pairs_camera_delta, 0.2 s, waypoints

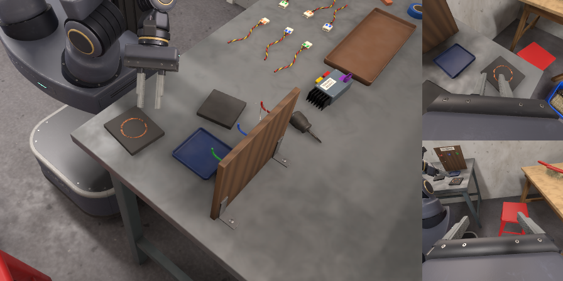R -720 -226 745, 62 78 6, -66 56 -49, 110. L -134 -82 807, -8 99 10, -100 -9 2, 27. Camera 1464, 7 -60 -80

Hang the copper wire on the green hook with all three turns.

R: position x=+0 y=+0 z=+0 | L: position x=-1 y=+0 z=+1 rotation rx=+0.4 ry=+0.8 rz=+0.4
